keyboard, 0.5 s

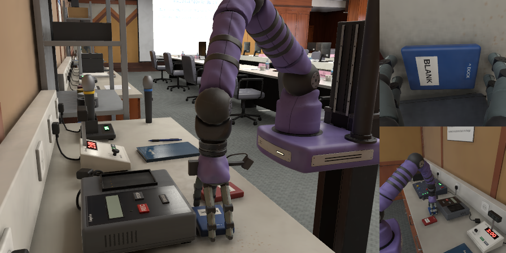R 51 380 702, 0 100 0, 19 0 -98, 126, tips 18 -74 147, 18 74 147, -18 74 147, -18 -75 147. Camera 399, 0 24 97, 100 0 0

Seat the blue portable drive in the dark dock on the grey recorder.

> x24 thumb 0 16 -1 index 0 -17 -1 middle 0 -16 -1 ring 0 17 0
